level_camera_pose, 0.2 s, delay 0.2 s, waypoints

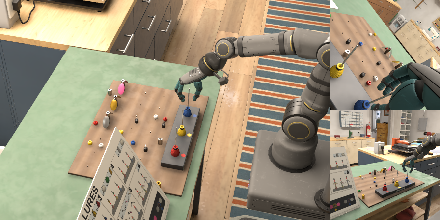R 104 1127 1301, 0 100 0, -100 0 5, 23, tips 12 21 104, 20 57 106, 6 57 105. Base. Camera 1232, 2 67 74, 100 -3 0
R526782575500600500400500505023t500500500i500500500m500500500 B500500500

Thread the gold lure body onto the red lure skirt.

R517765547500600500400500494023t499500500
